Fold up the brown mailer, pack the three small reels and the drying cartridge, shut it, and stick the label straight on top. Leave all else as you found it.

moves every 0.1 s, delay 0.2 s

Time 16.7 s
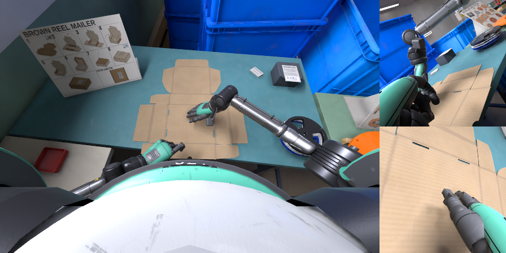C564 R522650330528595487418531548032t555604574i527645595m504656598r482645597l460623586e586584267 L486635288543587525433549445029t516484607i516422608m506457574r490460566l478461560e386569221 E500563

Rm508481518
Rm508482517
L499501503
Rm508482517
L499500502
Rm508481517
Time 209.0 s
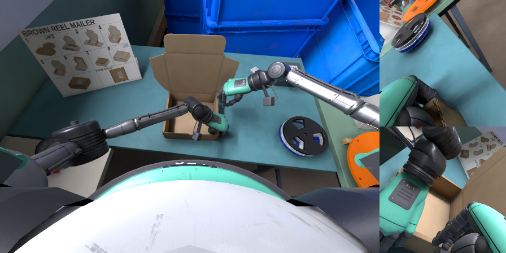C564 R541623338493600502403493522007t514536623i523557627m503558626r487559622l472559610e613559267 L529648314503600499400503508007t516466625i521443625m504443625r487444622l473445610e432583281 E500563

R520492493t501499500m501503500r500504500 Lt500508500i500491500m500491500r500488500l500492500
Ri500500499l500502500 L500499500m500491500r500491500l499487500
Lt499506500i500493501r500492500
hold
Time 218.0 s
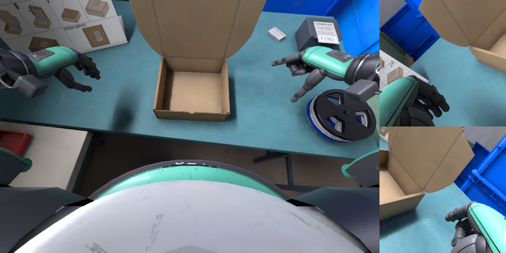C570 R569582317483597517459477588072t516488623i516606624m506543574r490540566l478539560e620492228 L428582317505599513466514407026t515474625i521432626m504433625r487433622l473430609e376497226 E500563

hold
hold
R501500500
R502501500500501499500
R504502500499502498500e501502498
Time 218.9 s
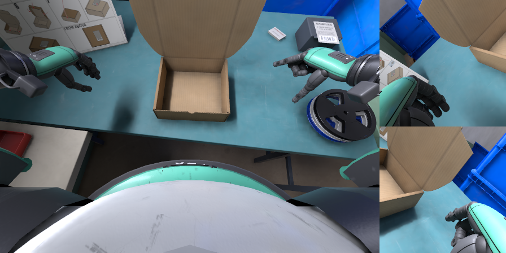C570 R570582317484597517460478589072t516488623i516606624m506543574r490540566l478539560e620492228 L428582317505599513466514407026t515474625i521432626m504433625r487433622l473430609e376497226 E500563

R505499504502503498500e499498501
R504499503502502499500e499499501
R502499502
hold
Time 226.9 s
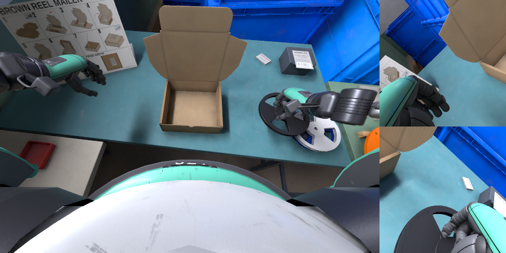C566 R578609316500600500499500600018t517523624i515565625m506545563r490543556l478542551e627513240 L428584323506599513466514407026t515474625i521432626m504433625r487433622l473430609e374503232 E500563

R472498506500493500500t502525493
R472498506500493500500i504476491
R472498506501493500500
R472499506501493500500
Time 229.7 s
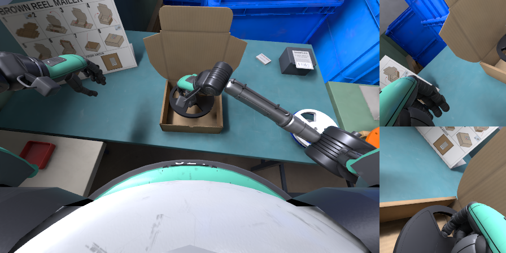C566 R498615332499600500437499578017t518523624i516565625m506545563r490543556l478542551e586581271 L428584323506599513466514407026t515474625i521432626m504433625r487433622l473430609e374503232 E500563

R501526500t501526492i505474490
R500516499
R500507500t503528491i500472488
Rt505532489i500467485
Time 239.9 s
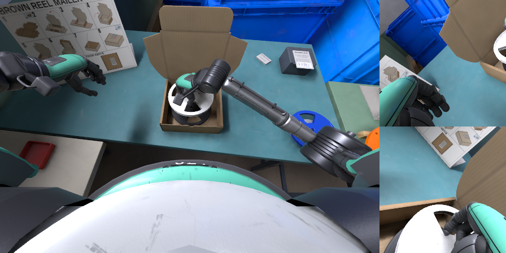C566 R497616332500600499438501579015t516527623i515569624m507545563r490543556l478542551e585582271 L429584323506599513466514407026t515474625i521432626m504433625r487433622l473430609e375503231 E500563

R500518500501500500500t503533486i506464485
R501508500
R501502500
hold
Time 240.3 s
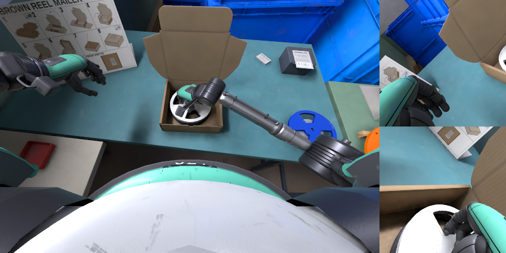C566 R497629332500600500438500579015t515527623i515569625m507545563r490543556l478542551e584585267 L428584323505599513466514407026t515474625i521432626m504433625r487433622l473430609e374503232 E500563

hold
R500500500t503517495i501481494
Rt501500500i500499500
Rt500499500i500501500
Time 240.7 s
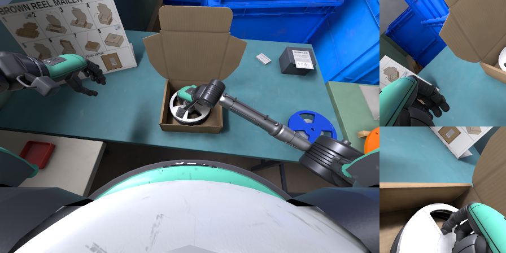C566 R497630332500600500438500579015t513527623i518569625m507545563r490543556l478542551e584585267 L428584323505599513466514407026t515474625i521432626m504433625r487433622l473430609e374503232 E500563

Rt500499500i500502500
Ri500502500
Rt500499500i500502500
Rt501490500i499509500m500499504r500499502l501498502
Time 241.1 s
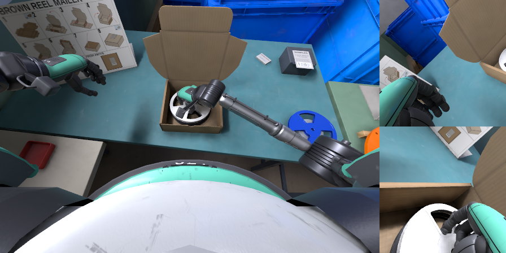C566 R497630332500600500438500579020t513524623i518572625m507545563r490543556l478542551e584585267 L428584323506599513466514407026t515474625i521432626m504433625r487433622l473430609e374503232 E500563

Rt502485500i498514500m500498507r500498506l500499503
Ri497515499m500499508r500499505l501498505
Rt501495501i498505500m500500507r500499503
Ri499497500m500500505r500500502
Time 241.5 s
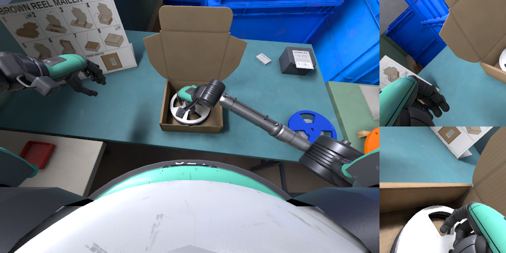C566 R497630332500600500438500579035t514513624i516583626m507543568r490541560l478541553e584585267 L428584323506599513466514407026t515474625i521432626m504433625r487433622l473430609e374503232 E500563

Rr500500502l500500502
Rt500501500r500500502
Rr500500502l500500502
Rr500500502
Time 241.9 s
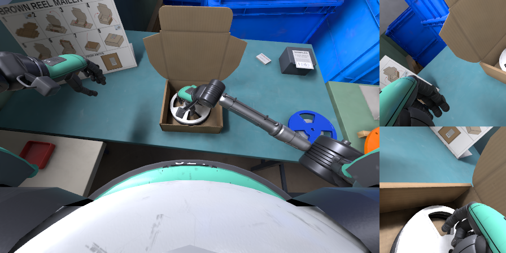C566 R497630332500600500438500579037t515511624i515582625m507543574r490541563l478540557e584585267 L428584323506599513466514407026t515474625i521432626m504433625r487433622l473430609e374503232 E500563

Rr500500502
Rl501500501
R500489500t500494500i500506500r500499501
R500472500t500488500i500511500
R502460500t500485500i500515500
R505458499
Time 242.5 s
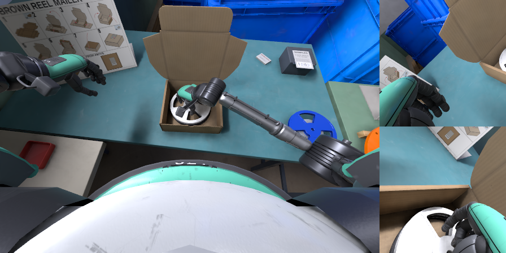C566 R497626332500600500438500579041t515509624i515585625m507543574r490540566l479539559e584585267 L429584323506599513466514407026t515474625i521432626m504433625r487433622l473430609e374503232 E500563

R517468497
R536484494499501500500
R550495491
R554498490499501500500e546477475
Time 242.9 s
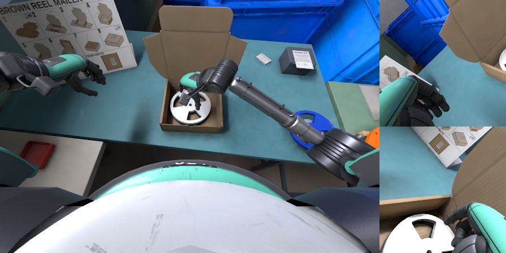C566 R502611331499600501439499579060t515496624i515598625m507543574r490540566l479540559e588581270 L429584323506599513466514407026t515474625i521432626m504433625r487433622l473430609e374503232 E500563

R554498491499502499500e544471474
R553498491e542467472
R552498491500501500500e540461471
R552499490499501500500
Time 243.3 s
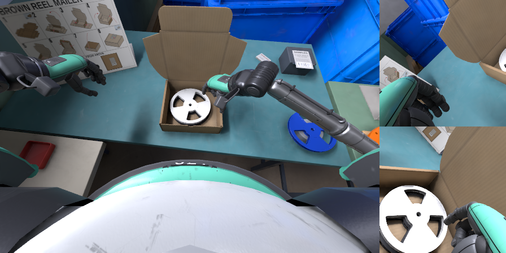C566 R525610327500600500441500581061t514495624i515598625m507543574r490540566l479540559e606572260 L428584324506599513466514407026t515474625i521432626m504433625r487433622l473430609e374504232 E500563

R553498490499502500500
R553499491
R553499490499501500500
R553499490499502500500
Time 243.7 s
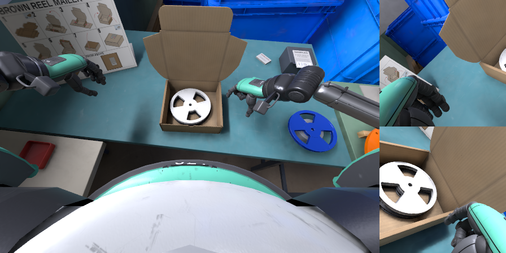C566 R548609323499600500442500582061t514495624i515598625m507543574r490540566l479540559e622552247 L428584323506599513466514407026t515474625i521432626m504433625r487433622l473430609e374503232 E500563

R553500491
R553502490499501500500
R553504491499502500500e494453495
R553504492500502499500e496475487
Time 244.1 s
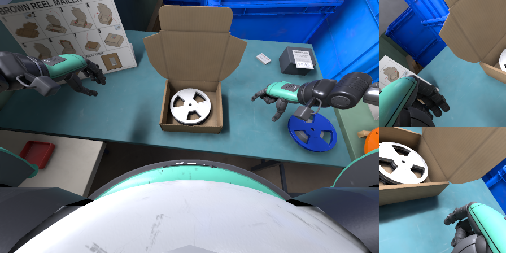C566 R571609319499600500444500583061t515495624i515598625m507543574r490540566l479540559e628521241 L428584323506599513466514407026t515474625i521432626m504433625r487433622l473430609e374503232 E500563

R553503492500502499500e499493479
R552504490500502500500
R552504490
R552504490500501500500
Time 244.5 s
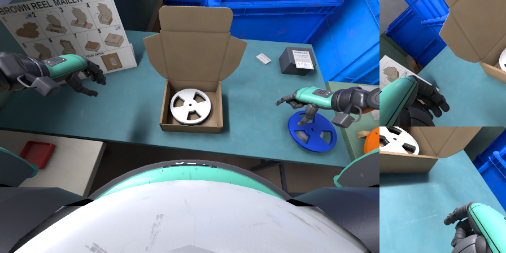C566 R593610315500600500446500584061t515495624i515598625m507543574r490540566l479540559e626508236 L429584323506599513466514407026t515474625i521432626m504433625r487433622l473430609e374503232 E500563

R552504490
R552504490499501499500
R542503492
R522502496
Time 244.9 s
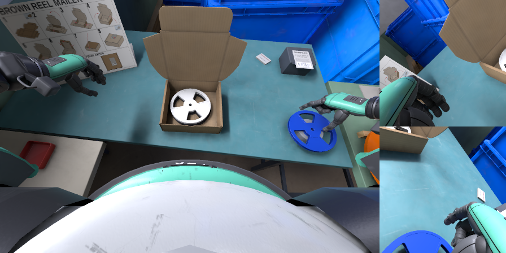C566 R613611311499600500448499585061t515495624i515598625m507543574r490540566l479540559e626511227 L428584323506599513466514407026t515474625i521432626m504433625r487433622l473430609e374503232 E500563

hold
hold
hold
hold
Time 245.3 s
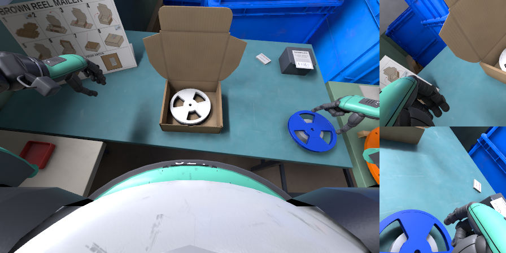C566 R624612309500600500448500586061t515495624i515598625m507543574r490540566l479540559e626513226 L428584323505599513466514407026t515474625i521432626m504433625r487433622l473430609e374503232 E500563

R506515499500503500500t500503500i500498500
R510529498501505500500t500509500i500492500
R509531498501505500500t500512500i500488500
R507525499501504500500t500512500i500489500
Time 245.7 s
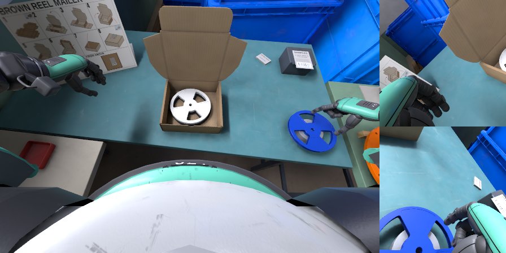C566 R626617308500600499451500587058t515497624i515597625m507543574r490540566l479540559e627514226 L429584324506599513466514407026t515474625i521432626m504433625r487433622l473430609e374503232 E500563

R503518499t500512500i500489500
R501513500t500512500i500488500
R500507500t500511500i500489500
Rt500509500i500488500
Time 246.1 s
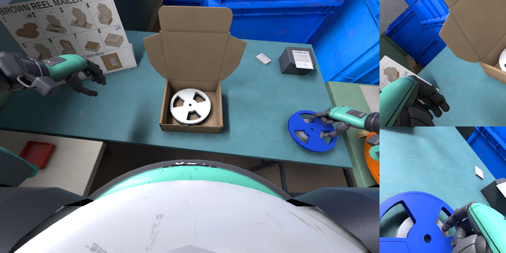C566 R628627308499600501454499589036t515512624i515582626m507543574r490540566l479540559e628520229 L428584323506599513466514407026t515474625i521432626m504433625r487433622l473430609e374503232 E500563

Rt500509500i500487500
R500502499t501498500i501498500
Rt502514497i503483496m500500499r500500499l500500499
Rt503530490i505469488m500500497r500500497l500500497
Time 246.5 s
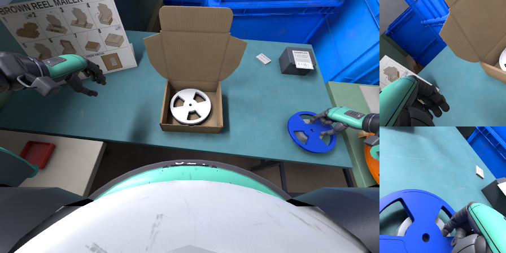C566 R628627308500600501455499589022t514521625i514571626m507543574r490540566l479540559e628521230 L429584324506599513466514407026t515474625i521432626m504433625r487433622l473430609e374503232 E500563

Rt504541484i506460481
Ri505465483m500500497r500500497
Rt504539484i506464483m500500497r500500497l501500498
Rt505539484m500500497l501501498
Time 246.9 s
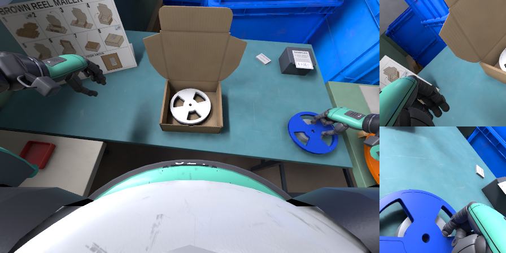C566 R629628308500600501455499589016t515524624i516566624m507543571r490540563l479540557e628521230 L429584324506599513466514407026t515474625i521432626m504433625r487433622l473430609e374503232 E500563

Rm500500497r500500497l501501498
Rm500500497r500500497l500500498
R499499501
R499488501t506538484m500500497r500501497l500500498
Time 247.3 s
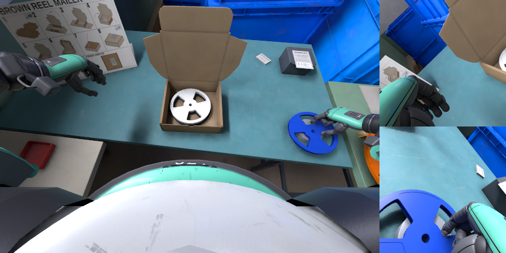C566 R629628308500600501455500589016t514524624i517566624m507543568r490540560l479540555e628521230 L429584324506599513466514407026t515474625i521432626m504433625r487433622l473430609e374503232 E500563

R499474501t505535486i504467485m500500497
R498461500t504527491i503474490l500501498
R491456501t503519495i501481494m500501498r499501498
R473469506500499500500t504522494i502478493
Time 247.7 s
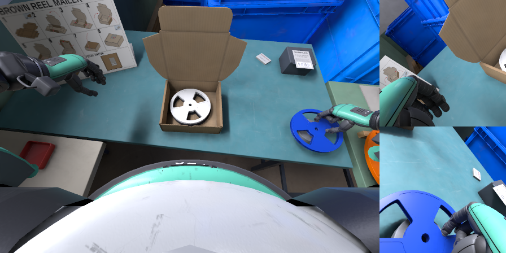C566 R628621308500600501455499589016t515525624i517567625m507543564r490541557l479540552e627518228 L428584323505599513466514407026t515474625i521432626m504433625r487433622l473430609e374503231 E500563

R455487512499498500500t504526492i503474491m500502499r499502499l500501499
R446497515499497501500t504531489i505472489e500490518
R445498515500497501500t504534487i505468486e500491522
R446498513t504538484i502463482e500493523
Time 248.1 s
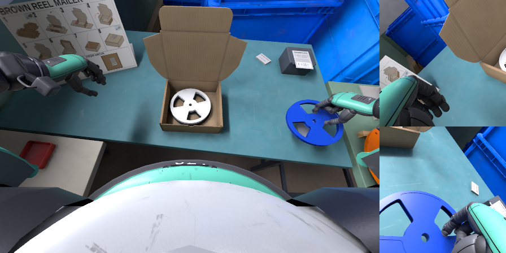C566 R615610312501600500453500588017t516524624i516567625m507545562r490542556l478542551e626510226 L428584324505599513466514407026t515474625i521432626m504433625r487433622l473430609e374503232 E500563

R447496513500498500500t508538484i496463481e500495524
R448496512500498501500i503463482
R449498511500498501500t509538484
R448498513500498501500t507537485i505465484
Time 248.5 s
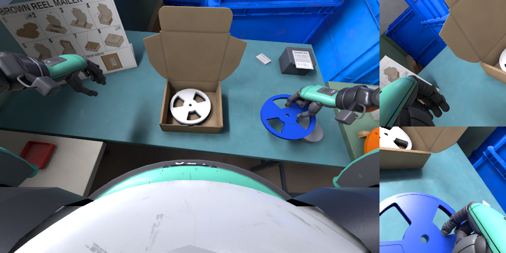C566 R594609317501600500450501587016t513525623i517567625m507546562r490543556l478542550e626507236 L428584324505599513466514407026t515474625i521432626m504433625r487433622l473430609e374503232 E500563

R447497515501498501500t506535486i505466485
R447496516502498500500t504534487i505468486
R447497515501498500500t503533488i505469487
R446497516501498500500
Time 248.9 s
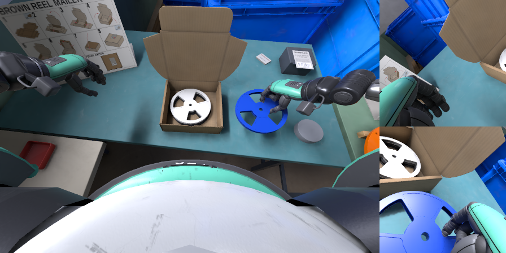C566 R569609323500600500447500585017t518525624i516566625m507546562r490543556l478542550e628520242 L429584323505599513466514407026t515474625i521432626m504433625r487433622l473430609e374503232 E500563

R445498516501497500500t502532488i505470488
R444499515501497500500t502531488
R443499515501497500500t502531489
R444499515500497500500
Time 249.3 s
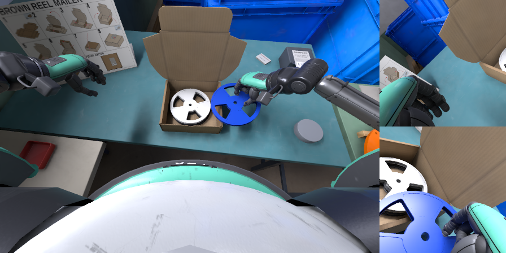C566 R546608330500600500444500583017t517525624i516567625m507546562r490543556l478542550e620557247 L428584323505599513466514407026t515474625i521432626m504433625r487433622l473430609e374503232 E500563

R445499514500497500500t503532488i505469487
R445500514
R445500514501498501500
R458508511501498501500
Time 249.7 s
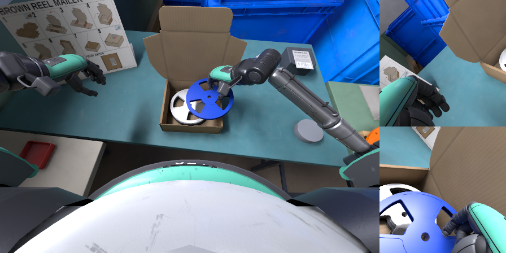C566 R522609336500600499441501580017t517525624i515567625m507546562r490543556l478542550e602575261 L428584323505599513466514407026t515474625i521432626m504433625r487433622l473430609e374503232 E500563

R479522505
R494532501t503531489i506470488
R500535499
R501529500
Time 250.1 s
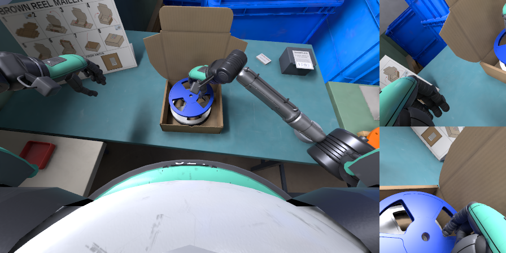C566 R507615340500600500439500579017t517525624i515567625m507546562r490543556l478542550e588581270 L429584323506599513466514407026t515474625i521432626m504433625r487433622l473430609e375503232 E500563

R501521500
R500511499t502530489
R500504499
hold
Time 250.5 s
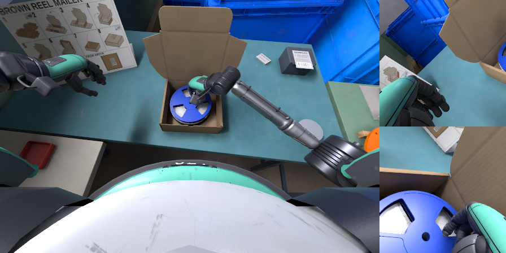C566 R507626340500600500439500579017t517525624i515567625m507546562r490543556l478542550e587584266 L428584323505599513466514407026t515474625i521432626m504433625r487433622l473430609e374503232 E500563

hold
Rt501522494i504478493
Rt500507499i501493499
Rt500499500i500501500
Rt500499500i500501500
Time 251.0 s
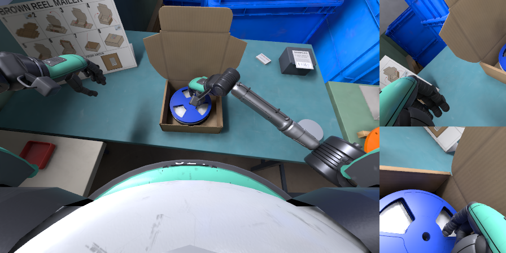C566 R507627340500600500439500579017t517525624i515567625m507546562r490543556l478542550e587584266 L428584323505599513466514407026t515474625i521432626m504433625r487433622l473430609e374503232 E500563

Rt500499500i500501500
Rt500499500i500501500
Rt500495500i500506500m500499502r500499502l500499501
Rt499488500i500514500m500499506r500499504l500499503
Rt499487500i501515500m500500507r500498507l501498506
R500500500t499493500i501508500m500500506l500499504
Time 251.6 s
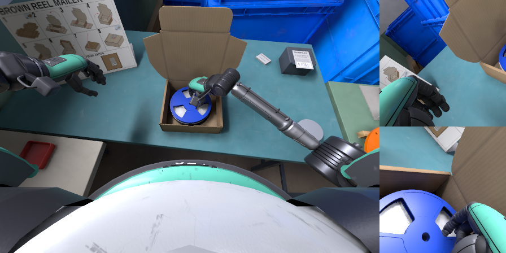C566 R507627340500600500439500579023t516520624i514571625m507545562r490542556l478542551e587584266 L428584323506599513466514407026t515474625i521432626m504433625r487433622l473430609e374503232 E500563

Rt499499500i500501500m499500505r500500503
Rt500502500i500498500m499499504r500500502l500500502
Ri500498500m500499504r500500502
Rt500501500r500499503
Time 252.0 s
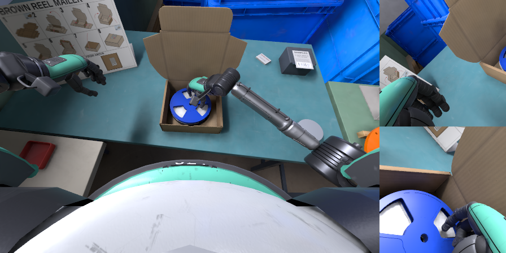C566 R507627340500600500439500579040t515510624i515584625m507545570r490541562l478540556e587584266 L428584323506599513466514407026t515474625i521432626m504433625r487433622l473430609e374503232 E500563

Rr500500502l501500502
Rr500500502
hold
R500495500l500499501
R500480500
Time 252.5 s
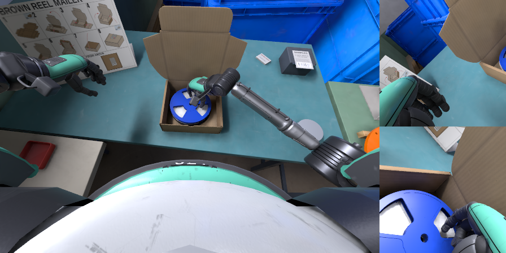C566 R507627340500600500439500579037t515511624i515582625m506544574r490540566l479540559e587584266 L428584323506599513466514407026t515474625i521432626m504433625r487433622l473430609e374503232 E500563

R502465500e506491510
R507461498
R515465495500502500500
R529476491501504501500
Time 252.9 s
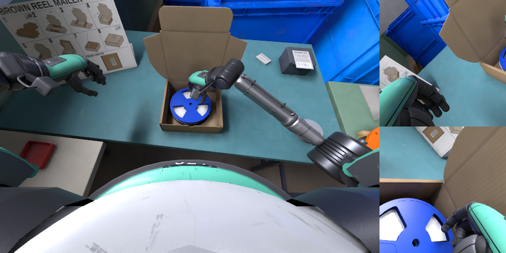C566 R508617340499600501439499579037t515511624i515582625m506544574r490540566l478539559e588582268 L429584323506599513466514407026t515474625i521432626m504433625r487433622l473430609e374503232 E500563

R543485487502505501500
R549488484502506501500
R549488485502507501500
R549488486502507501500
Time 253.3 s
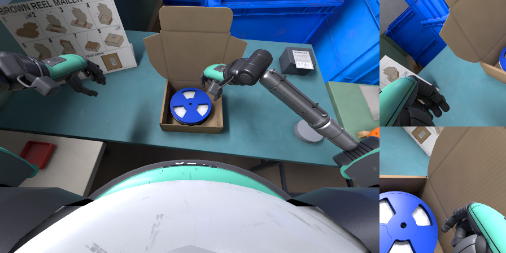C566 R522607336498600503444496583037t515511624i515582625m506544574r490540566l478539559e599577263 L429584323506599513466514407026t515474625i521432626m504433625r487433622l473430609e374503232 E500563

R548486487502506501500
R547483489501505501500
R545481492501505501500
R536483494501504501500
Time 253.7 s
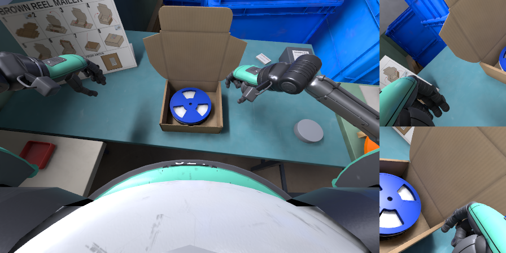C566 R543601330497600508452492588037t515511624i515582625m506544574r490540566l478539559e616564249 L428584323506599513466514407026t515474625i521432626m504433625r487433622l473430609e374503232 E500563

R527486496
R522489497500502500500e508415505
R523488496500503500500e498407505
R533484494500503501500e487412494
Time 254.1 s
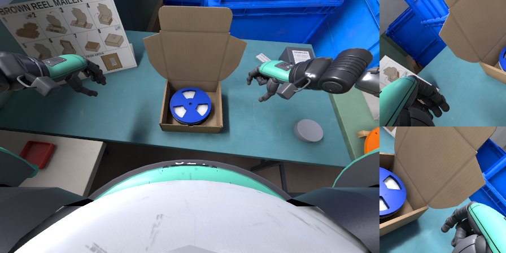C566 R557593328496599510457490590037t515511624i515582625m507544574r490540566l478539559e627536242 L428584324506599513466514407026t515474625i521432626m504433625r487433622l473430609e374503232 E500563

R544479493501504501500e479422482
R549477493502506501500e472430480
R544479493501505501500e469440488
R526487496e478464496
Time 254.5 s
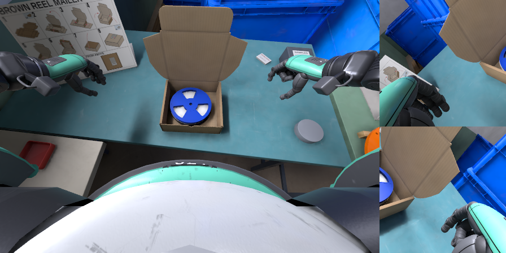C566 R570587326496599511461488591037t515511624i515582625m507544574r490540566l478539559e623498239 L429584323506599513466514407026t515474625i521432626m504433625r487433622l473430609e374503231 E500563

R508496500500501500500e491487501
hold
hold
hold
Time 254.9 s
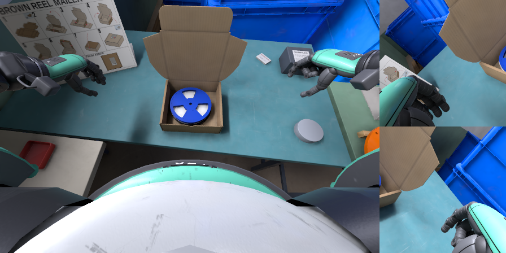C566 R581581324495599513465486593037t515511624i515582625m507544574r490540566l478539559e614482236 L429584323506599513466514407026t515474625i521432626m504433625r487433622l473430609e374503232 E500563

R500501499
R500505500e500505501 L500505500e500505501
R500513501e499512502 L500514500e500512502
R500522501e500520502 L500522501499500500500e501518503
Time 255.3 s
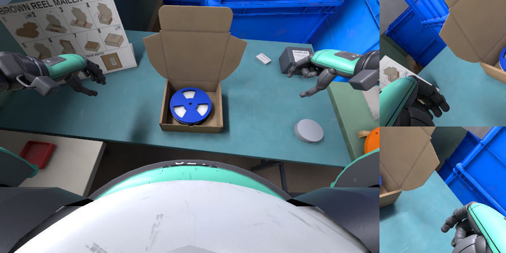C566 R581581324495599513465486593037t515511624i515582625m507544574r490540566l478539559e614482236 L428584323505599513466514407026t515474625i521432626m504433625r487433622l473430609e374503232 E500563

R500527500e503528500 L500527501e501521504
R500527500499500500500e503528500 L500526500e501521504
R500522500e501523501 L500522500e502518502
R500518500e497517501 L500518500e502515502
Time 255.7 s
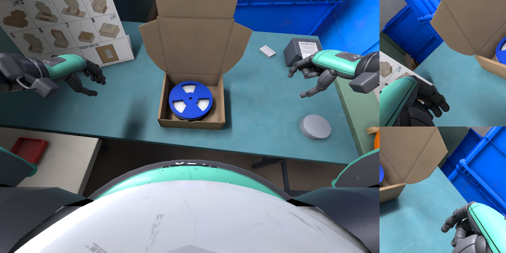C567 R581583322495599513465487593037t515511624i515582625m507544574r490540566l478539559e615482234 L428586321505599512466513407026t515474625i521432626m504433625r487433622l473430609e374502230 E500563

R499518500e497517500 L500519499e503515501
R499519500e497518500 L500519499e503515501
R500516499501500500500e493513500 L500516501e504512501
R500508500e489503500 L500510501e505506501
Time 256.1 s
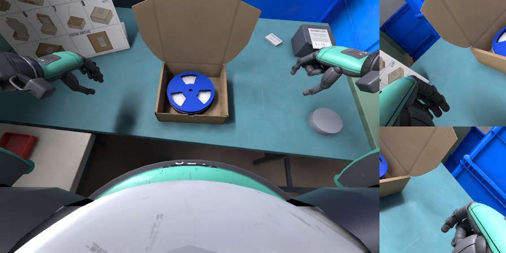C569 R581582319495599512465487593037t515511624i515582625m507544574r490540566l478539559e615483232 L428585318505599512466513407026t515474625i521432626m504433625r487433622l473430609e375500228 E500563

Re492499500
R500499499
R501499499
hold
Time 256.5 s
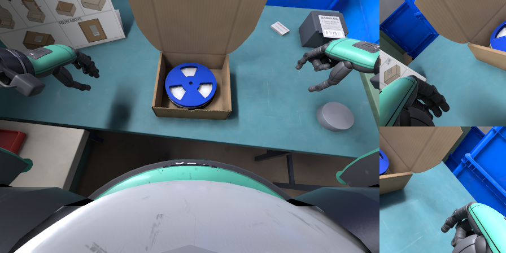C571 R581578316495599513465486593037t515511624i515582625m507544574r490540566l478539559e612478228 L428582315505599513466514407026t515474625i521432626m504433625r487433622l473430609e377496225 E500563

hold
R503504521501499496500t500494500i500506500
R506507542502497491500t500489500i500511500e517521531
R508509550502497490500t500484500i500516500e514522539 L500500501
